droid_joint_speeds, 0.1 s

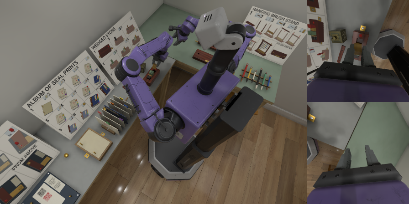R joints 151 85 41 132 47 98 -40, 459 -340 174, 45 -11 -88, 73 -52 44, 44. L joints 114 -7 74 84 79 91 -17, 436 -127 124, 19 4 -98, -95 -24 -19, 24. Torso joints 656. Base. Camera -43 462 949, 31 -39 -87, -72 -69 5

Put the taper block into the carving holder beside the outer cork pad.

[0.00, -0.01, 0.00, 0.00, 0.00, 0.00, 0.01, 0.53, -0.07, 0.00, -0.05, 0.01, -0.04, -0.07, 0.04, 0.85, -0.001, 0.000, 0.000, 0.00]
